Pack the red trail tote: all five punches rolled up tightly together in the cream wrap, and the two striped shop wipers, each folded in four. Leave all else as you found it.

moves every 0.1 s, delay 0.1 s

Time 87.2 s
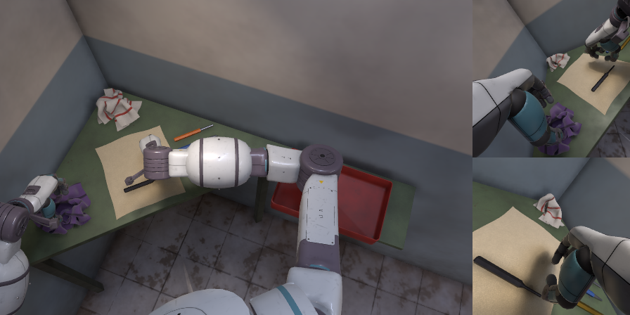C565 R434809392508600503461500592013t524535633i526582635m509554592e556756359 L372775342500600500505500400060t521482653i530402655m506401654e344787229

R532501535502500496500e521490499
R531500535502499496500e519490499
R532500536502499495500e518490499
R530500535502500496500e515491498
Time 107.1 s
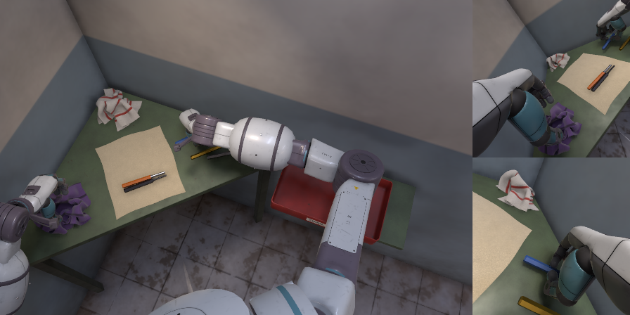C565 R460814418500600500460500592000t524543633i527571635m509555579e580752353 L372775342500600500505500400060t521482653i530402655m506401654e344787229

hold
R496497496
R491495492499500501500
R484492487499500502500
R480491484499500502500e491500504
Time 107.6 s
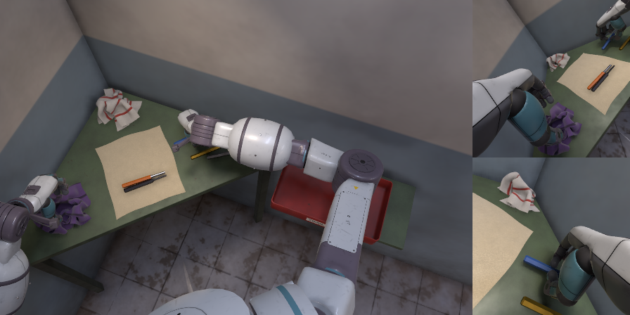C565 R458813416499600500460500592000t524543633i527571635m509555579e580752353 L372775342500600500505500400060t521482653i530402655m506401654e344787229

R478493482499500502500e489501505
R477496481499500502500e487503504
R476499480e485506504
R476499481499500501500e484506504
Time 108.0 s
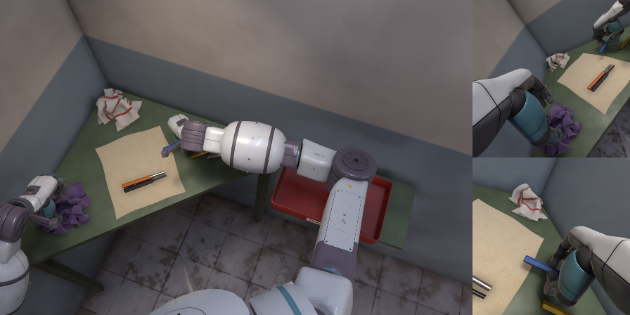C565 R449810409496600498460500592000t524543633i527571635m509555579e575753355 L372775342500600500505500400060t521482653i530402655m506401654e344788229

R476500480499500502500e484507503
R477499481e484507503
R477499481499500501500e483507503
R477501481499500501500e482507503
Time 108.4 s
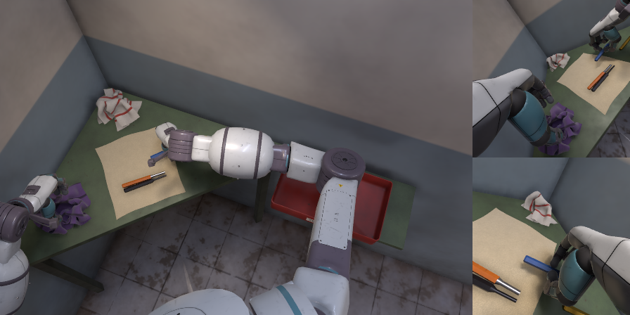C565 R439810401494600497460500592000t524543633i527571635m509555579e569755356 L372775342500600500505500400060t521482653i530402655m506401654e344787229

R476499481500500502500e482506502
R476500480e482507502
R476500480499500501500e481507502
R477500481499501501500e480507502
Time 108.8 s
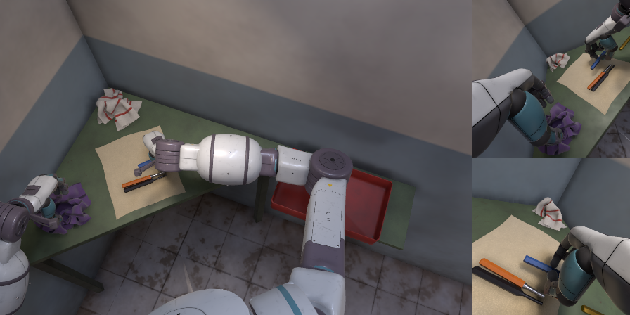C565 R430810392492600497460500592000t524543633i527571635m509555579e561758357 L372775342500600500505500400060t521482653i530402655m506401654e344787229

R476501481499501502500e480507501
R477503482
R481504486
R487504490
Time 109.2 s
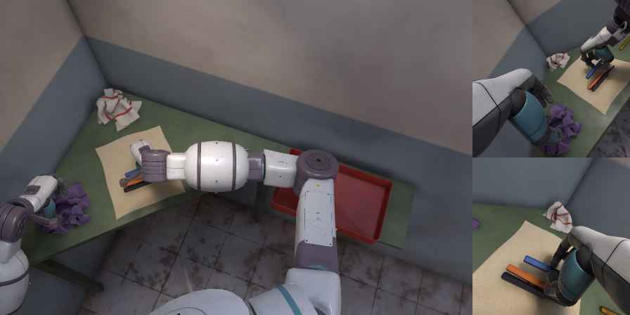C565 R420811384490599496461500592000t524543633i527571635m509555579e553761357 L372775342500600500505500400060t521482653i530402655m506401654e344787229

R494502495
R498500498
hold
hold
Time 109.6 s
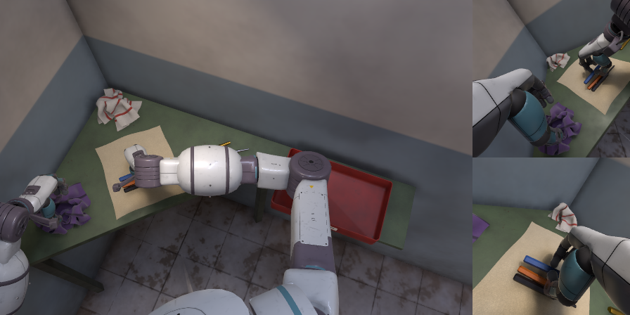C565 R416812382491599496461500592000t524543633i527571635m509555579e549763357 L372775342500600500505500400060t521482653i530402655m506401654e344787229

R499500500501501499500
R499501500501502498500
R499502500501503496500
R500502500502504494500
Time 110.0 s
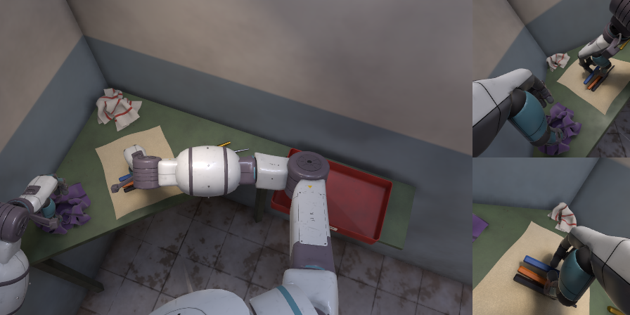C565 R416812382492600497463500593000t524543633i527571635m509555579e548763357 L372775342500600500505500400060t521482653i530402655m506401654e344787229

R499502500502504493500
R499502500502504494500
R499504501502504494500
R499505500502503495500
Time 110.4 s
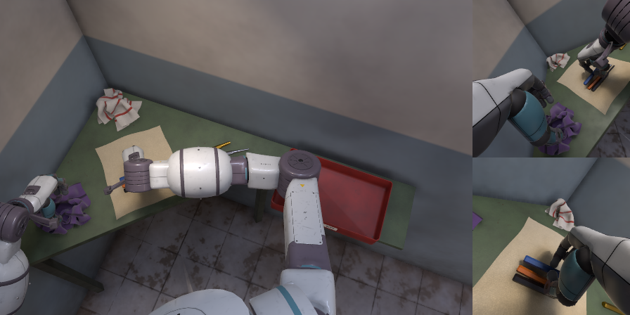C565 R416814382501600500468501595000t524543633i527571635m509555579e542763358 L372775342500600500505500400060t521482653i530402655m506401654e344787229

R499507499502502497500e491499502
R501508500
R501506500
hold
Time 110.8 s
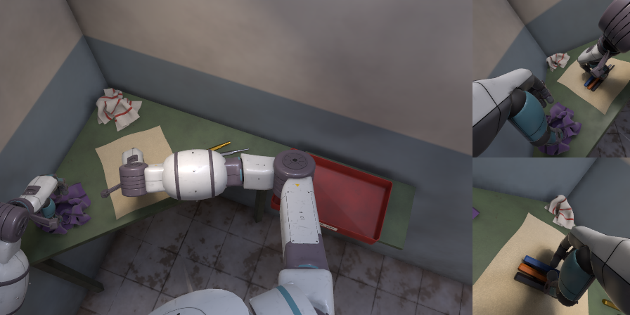C565 R416817382505600502471500596000t524543633i527571635m509555579e539763359 L372775342500600500505500400060t521482653i530402655m506401654e344788229

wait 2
R500500500t500502499i501498499
Rt500499500i500499500
Ri500501500
Rt500499500
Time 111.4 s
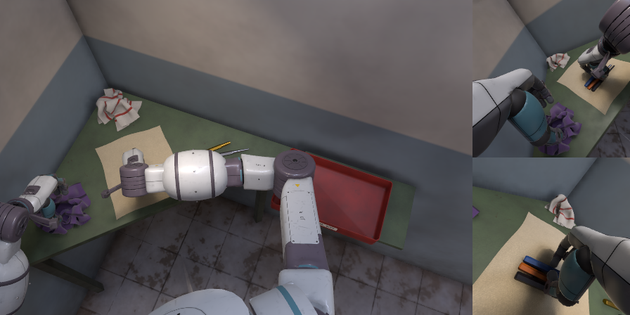C565 R416817382505600502471500596000t524543633i527571635m509555579e539763358 L372775342500600500505500400060t521482653i530402655m506401654e344788229

Rt500499500i500502500
Rt500497500i499504500m500499505
Rt500494500i499508500m500499508
Rt500493500i499508500m500499509
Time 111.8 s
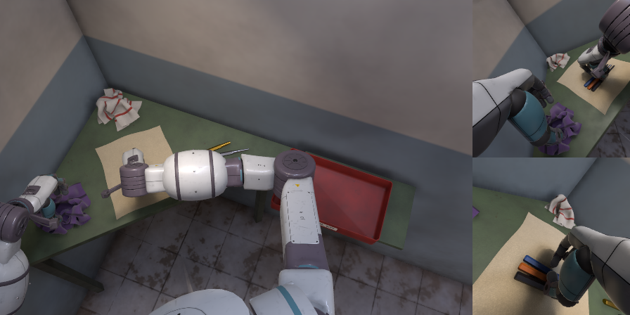C565 R416817382504600502471500596003t524541633i527574635m509555580e539763358 L372775342500600500505500400060t521482653i530402655m506401654e344788229

Rm500500507
Rt500498500m500500505
Rm500501503
hold
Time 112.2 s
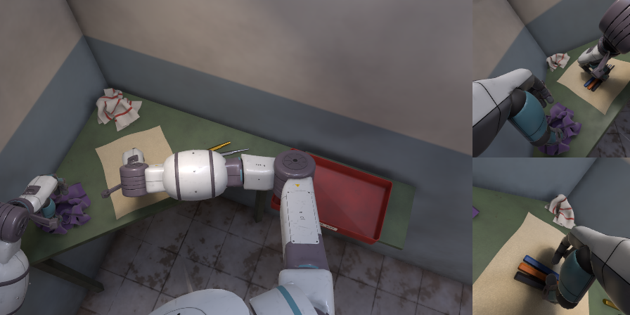C565 R416817382505600502471500596013t524535633i526582635m509554591e539763358 L372775342500600500505500400060t521482653i530402655m506401654e344788229

Rm500500501
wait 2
R500492500
R502484501
R512482505500499500500
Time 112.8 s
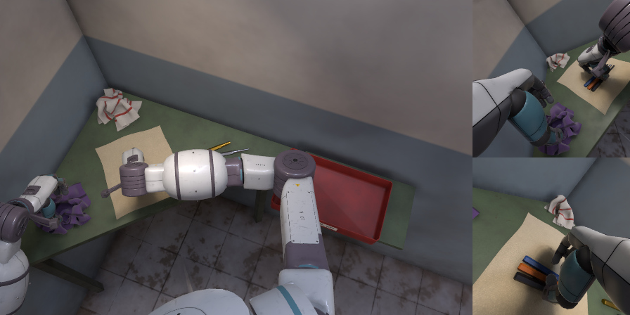C565 R416815382504600502470500596013t524535633i526582635m509554593e539763358 L372775342500600500505500400060t521482653i530402655m506401654e344788229

R524488509499498500500e526490502
R534494513499497501500e537490500
R538498515499497501500e542491497
R539501515499497502500e544493494
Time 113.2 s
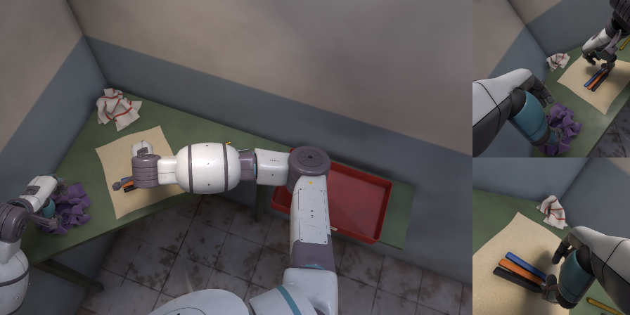C565 R427810386504600502467500595013t524535633i526582635m509554593e548759359 L372775342500600500505500400060t521482653i530402655m506401654e344788229

R539500515499497502500e543492492
R539500515499497501500e543492491
R539499515499497501500e541490491
R539500515499497501500e541490489
